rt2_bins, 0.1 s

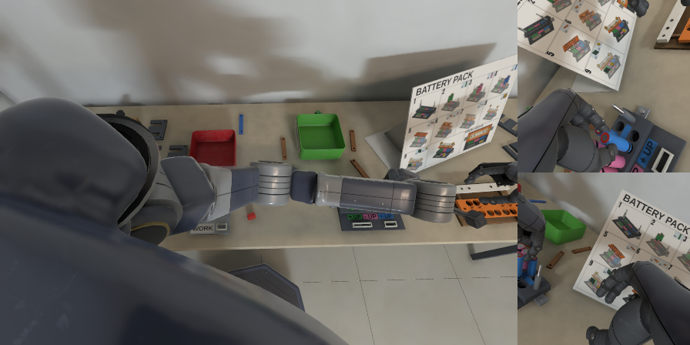R 615 -304 992, -8 33 -94, 55 80 23, 40, tips 15 19 125, 24 74 126, 6 74 125, -10 40 66, -21 39 60. L 507 -142 939, 1 0 -100, -100 -9 -1, 5, tips 16 -33 124, 16 -60 125, 6 -45 63, -10 -43 56, -22 -41 51. Base. Head 34 60. Camera 90 34 1526, 41 27 -87, 55 -83 0

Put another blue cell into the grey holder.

0 128 128 128 128 128 128 150 128 128 128 128 128 128 128 128 128 128 128 128 128 128 128 128 128 127 129 127 128 255 128 128 128 128 128 128 128 128 128 128 128 128 128 128 128 128 128 128 128 128
